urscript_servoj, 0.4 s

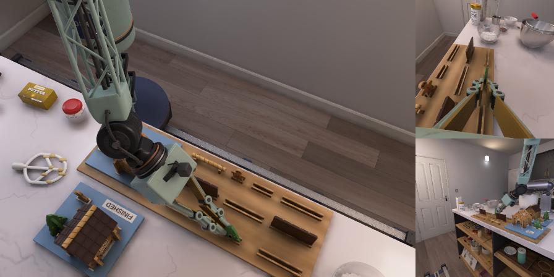R joints -18 58 93 -76 -29 42, 957 462 57, 37 61 -71, 86 -52 0, 7. Torso joints 258. Base. Camera 1246 427 892, -55 2 -84, 4 100 0
servoj([-0.3095, 1.0084, 1.6216, -1.3206, -0.5025, 0.7351])
rq_move(245)
set_torso([0.258])
set_base([0.000, 0.000, 0.0000])

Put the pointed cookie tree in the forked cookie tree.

servoj([-0.3096, 0.9752, 1.6267, -1.3698, -0.4962, 0.7915])
rq_move(243)
